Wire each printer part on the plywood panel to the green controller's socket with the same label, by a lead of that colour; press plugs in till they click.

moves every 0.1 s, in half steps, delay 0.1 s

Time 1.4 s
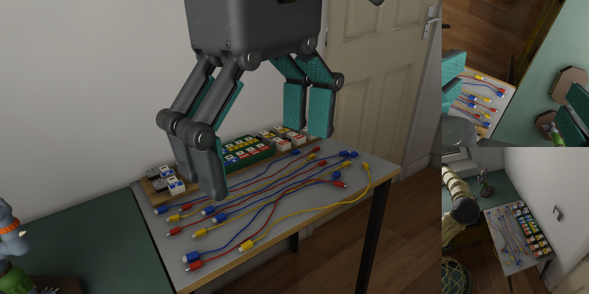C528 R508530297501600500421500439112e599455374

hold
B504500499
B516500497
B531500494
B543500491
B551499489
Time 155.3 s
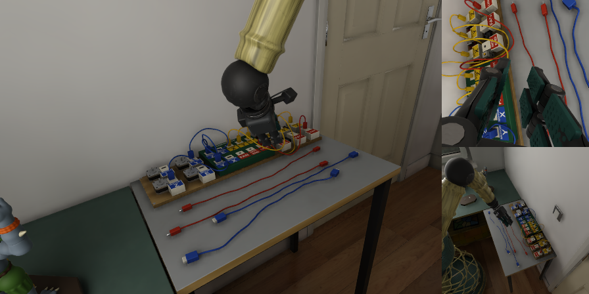C528 R528576402530574561501563422025e571429366

R575524489500482464500e487522520
R574524491500484464500e491530536
R577526494500486464500e483530520
R574524491500486464500e480534521
R567524487498486463500e486544540
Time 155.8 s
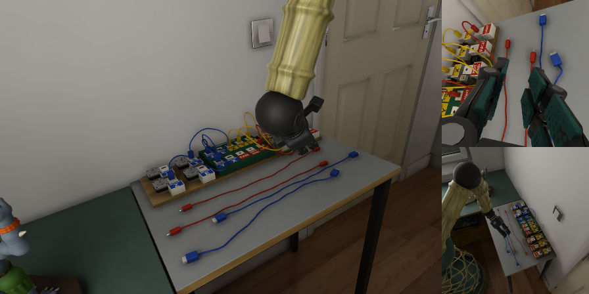C528 R549583400542562567534558426028e567435371

R564526494497488462500e478546534
R556530500497490462500e469548522
R544528498497490462500e469556525
R532528498497490462500e481566546
R523530507497492462500e483572552
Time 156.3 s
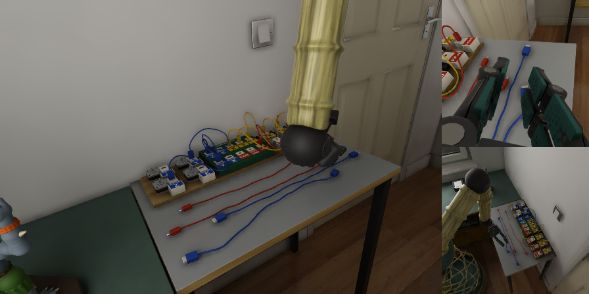C528 R566590398553545572561537431028e561450382

R512534511495492462500e469568529
R501534512494492463500e471570526
R492532512494494463500e483578538
R493532514493496465500e484570532
R495526513494498472500e478552509
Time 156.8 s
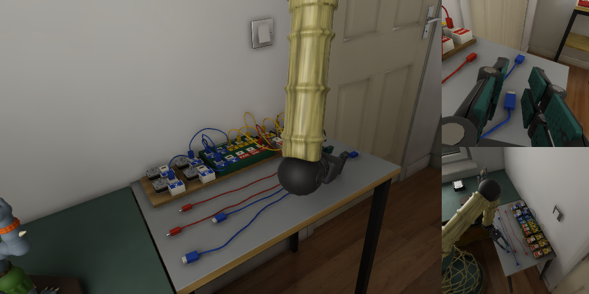C528 R567598401561531573574513434028e556466390

R495514506497498483500e481530497
R497506501499498493500
hold
hold
hold
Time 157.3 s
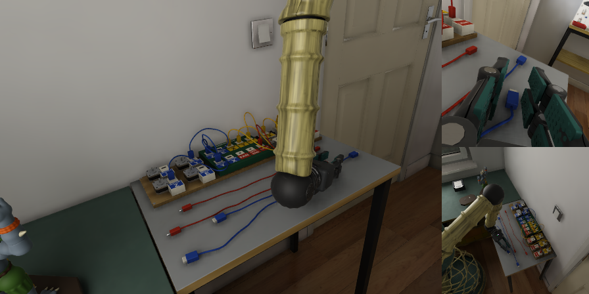C528 R567602403564524573575500434028e553474391

R504504500
R512510504
R513516505
R512520504
R508518502
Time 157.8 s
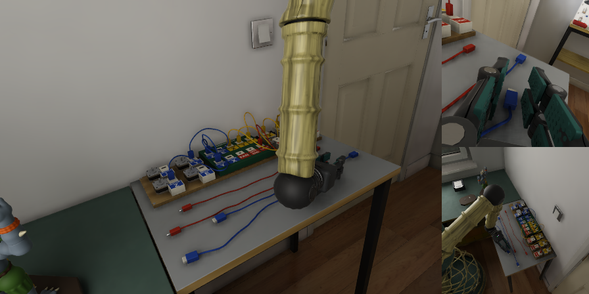C528 R569605404564524573576500434028e552476392

R504512502
R500506500500498500500
hold
hold
hold
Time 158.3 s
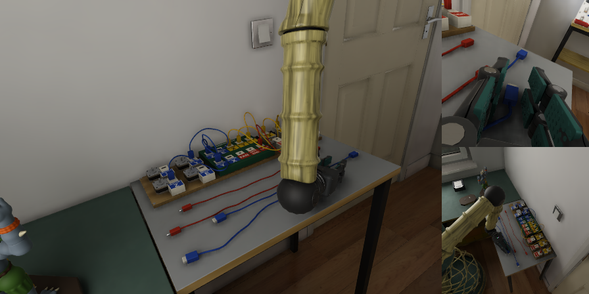C528 R569607404563524574576500435028e551478392

R500498500500500500472
Re505502507
hold
hold
R500492500499504502500
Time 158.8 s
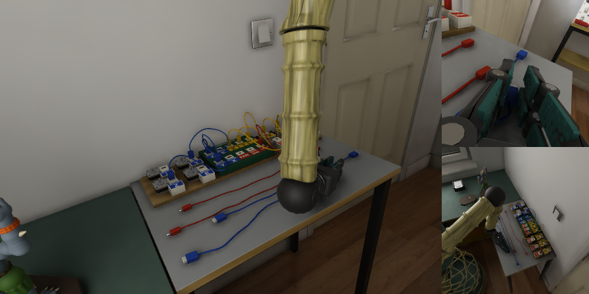C528 R569607404563524574576500435016e552478393

R502476501495510506500
R497458505492516512500
R490448511489524517500e569432528
R480446517490528520500e580436536
R473450522491532522500e580448536
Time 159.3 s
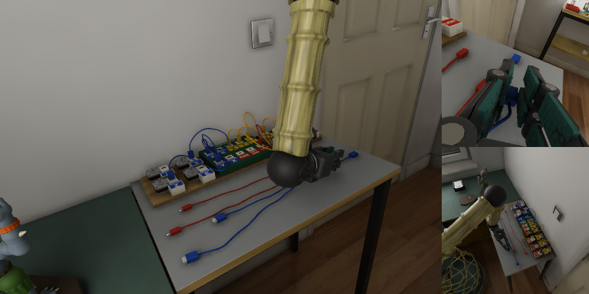C528 R568598405570535562566502425016e561467396

R469454522494532521500e569456528
R465456520496532521500e558466523
R463458519499532520500e551474519
R463462519501532521500
R463466519503532520500
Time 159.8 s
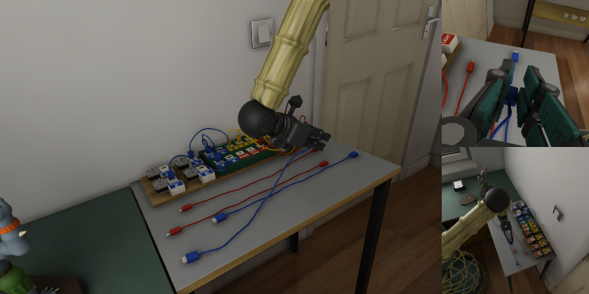C528 R559586411576552539540510409016e579456404

R461468519505534521500
R458474517507532522500e526492511
R457478518508532520500e521496511
R457482518511532519500e514498507
R453484517512532520500
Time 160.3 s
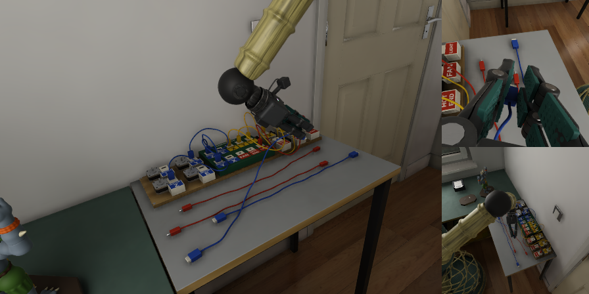C528 R547578417573566518504521402016e588453407

R452488514512532520500
R450492515511530522500
R450496515513528522500
R448496514516528522500e502502501
R446500513516528522500
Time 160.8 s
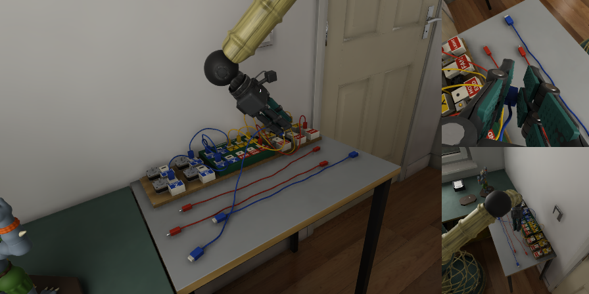C528 R535576420564576508475530408016e588453407

R447504516515528523500
R447506516515526523500
R446506513516526526500
R444506514516524526500
R444508514515524528500e498498499
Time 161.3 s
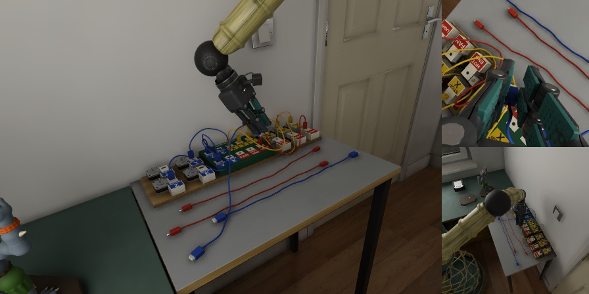C528 R518578425546589505444534424016e586453405

R445510515517522529500e502498501
R447512516516520531500
R447516516515518532500
R448518518514518534500
R451524518514516534500
